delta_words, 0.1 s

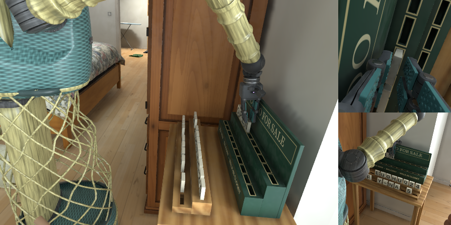R 361 392 895, 12 99 -2, -99 12 6, 20. Base. Camera 581, 2 40 92, 100 -6 0

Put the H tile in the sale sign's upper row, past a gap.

R left 17 up 14 near 8 tipaway 0 B500500500
